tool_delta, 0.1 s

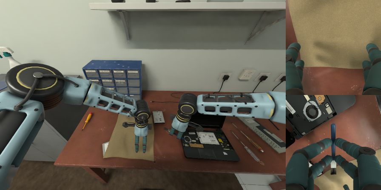R 177 492 276, 0 100 0, -56 0 -83, 3, tips 19 -10 131, 19 10 131, -19 10 131, -19 -10 131. L -8 526 271, -1 100 0, 7 1 100, 112, tips 19 66 131, 19 -66 131, -19 -66 131, -19 66 131. Base. Camera 580, 0 63 77, 100 0 0

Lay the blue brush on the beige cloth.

R522498496500500457497t500505498i500493497m500493497r500507497 L471500523500499500500 B500500500
